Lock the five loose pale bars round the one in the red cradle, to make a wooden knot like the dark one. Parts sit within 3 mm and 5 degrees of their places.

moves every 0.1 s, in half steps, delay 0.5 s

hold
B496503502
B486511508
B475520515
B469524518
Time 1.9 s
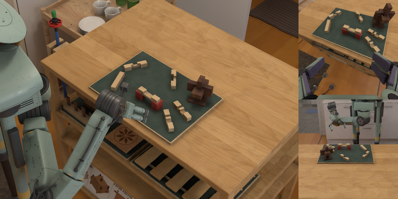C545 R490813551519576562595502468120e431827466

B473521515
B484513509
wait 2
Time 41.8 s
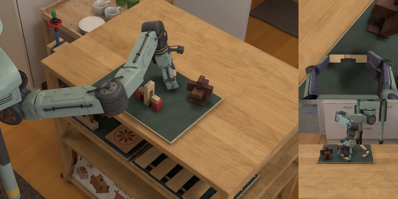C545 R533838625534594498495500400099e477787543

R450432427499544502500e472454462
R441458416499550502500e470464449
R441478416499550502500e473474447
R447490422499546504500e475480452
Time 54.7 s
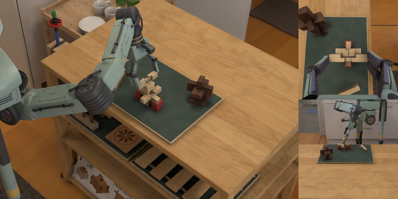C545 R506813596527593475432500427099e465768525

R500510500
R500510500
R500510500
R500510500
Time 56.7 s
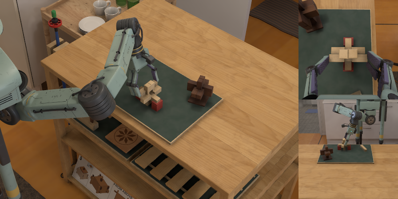C545 R506825596527593475432500427099e467773524

R500506500
R499504502
hold
R500502500
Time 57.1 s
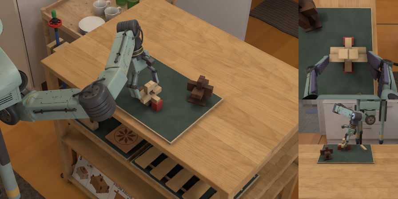C545 R506827596527593475432500427099e468774523

hold
hold
hold
R500500500500500500512
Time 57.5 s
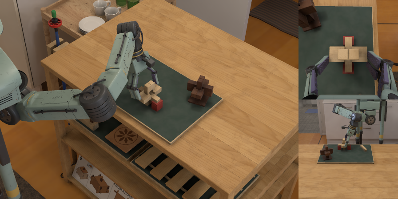C545 R506828596527593475432500427099e468775524

hold
hold
hold
hold
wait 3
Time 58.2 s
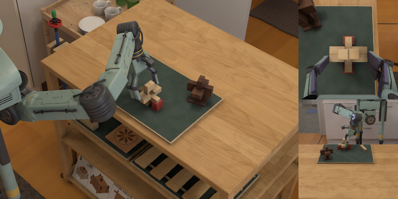C545 R506828596527593475432500427105e468775523

R500482500
R500458500500500500460e492478506
R499436502500500500460e487466508
R497426503500502500460e488464513
R493440508500508500460e492472518
R488462517500516500460
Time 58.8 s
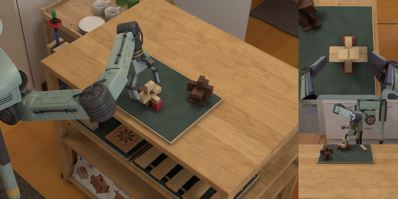C545 R506828596527593475432500427111e468775523

R476488534500532500460
R465508550500548500460
R460524561500558500460e516494574
R457530564500562500500e515498578
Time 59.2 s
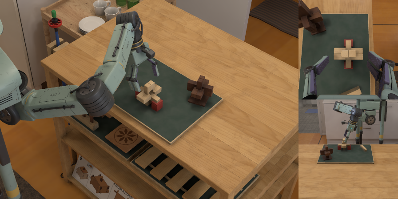C545 R505814596527593475431500428095e465768526

R453532567502564501500e514504574
R451532568502564501500e514510569
R455530563502562501500e510512562
R457530562503560499500e506512552
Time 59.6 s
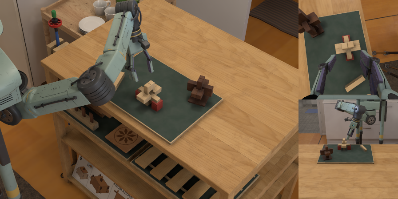C545 R499813605519593469414500450058e468766539

R464526554503552499500e506512542
R472520541503540499500e503510530
R481514527502526501500e501506517
R489508515502514501500
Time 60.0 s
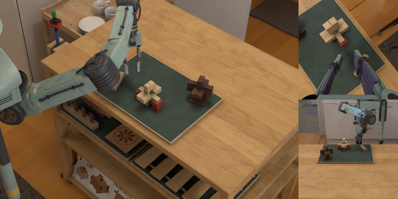C545 R489819619502593464400500495032e470767554

R496502507502506501500
hold
R499500502
R500500500500500500500
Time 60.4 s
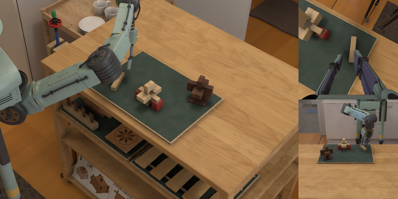C545 R482825630490594466405501530032e471769562

R500500500
hold
hold
R500514500
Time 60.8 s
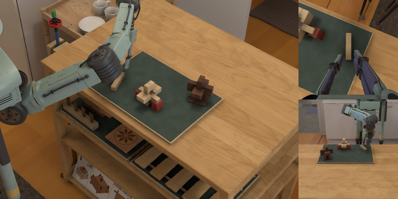C545 R481825631488594468406500534032e471769562

R500530500
R501542498500502500500
R499544497
R500536500
R500524500e503508497
R500512500e499498497
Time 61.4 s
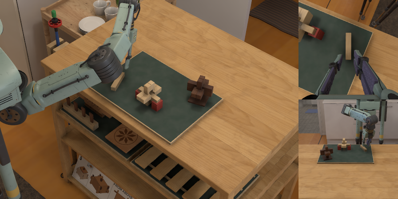C545 R481827631488594468406500534032e472771562

hold
hold
R500500500502500501478
hold
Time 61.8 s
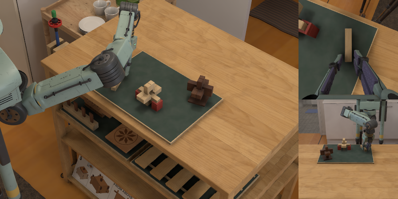C545 R481836631488594468406500535032e473775562

hold
hold
hold
hold
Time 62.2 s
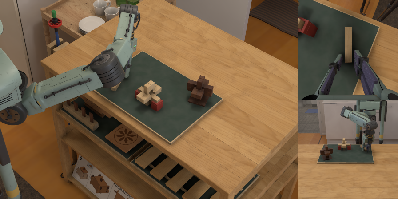C545 R481836631488594468406500535031e473774561

hold
hold
R501484498500496500500
R501468496500490500500
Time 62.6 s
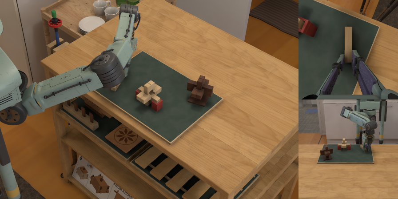C545 R481836631488594469406500535019e473774561

R502460486500474500500
R505460477498454499500
R507464471498442499500e491478476
R508468469498436499500e491478470
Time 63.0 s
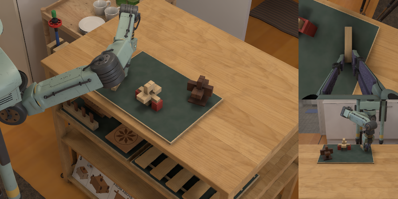C545 R481835631488594468406500534019e473774561

R510470470500436500500e493484464
R510474470500436500500e494490460
R510476470498436499500e494492454
R507476471498438499500e494496454
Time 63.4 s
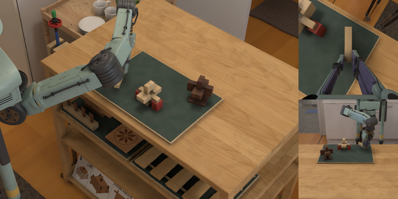C545 R482828627497594466401500510019e472770557

R506482475499446502500e495500456
R507490479499456502500e496504461
R505502485497470501500
R506514489498482499500
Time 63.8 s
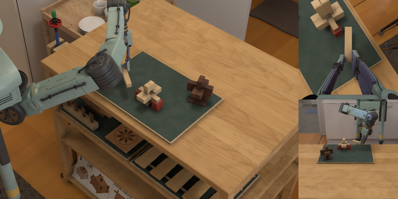C545 R484821620515594470410501457019e470767548

R507520492500492500500
R507520492
R504514495
R501506498
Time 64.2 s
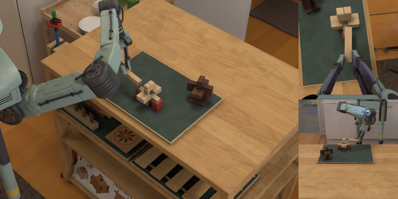C545 R485819616524594475428500431019e469768540

R500502500
hold
hold
R501500498
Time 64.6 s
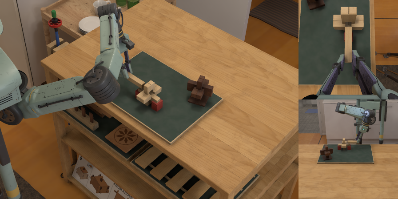C545 R487822614525594477432500427019e470770538

R503502499
R503504497
R506506496
R506504494502498501500
R506502494
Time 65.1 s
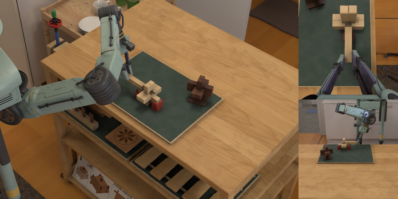C545 R487823614525594476432500427019e470771538

R509500492500500500500
R509502492
R509500492
R507500492
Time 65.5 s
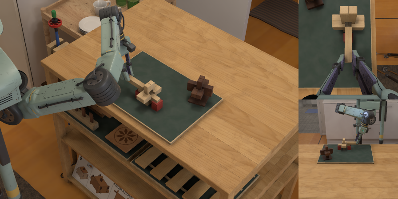C545 R488824613525594477432500426019e470772536

R509500492
R509500492e496496492
R509502492e496496492
R509502492
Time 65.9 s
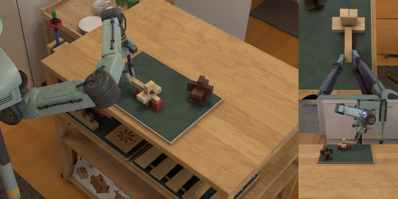C545 R490824611525594477432500426019e470772535

R509500492
R509500492
R509500492
R509500492
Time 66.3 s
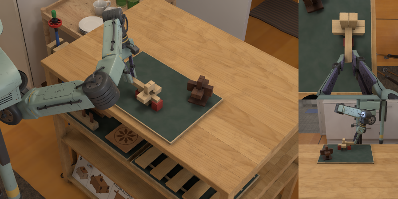C545 R491824609525594477432500426019e470772533

R509500492
R509500492
R509500492
R509500492
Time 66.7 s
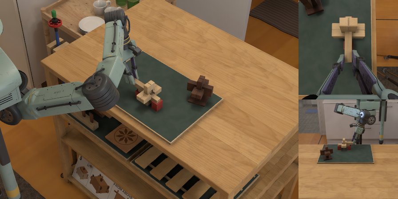C545 R493824608525594477432500426019e469772532

R509500492
R506500494
R506500494
R509500492
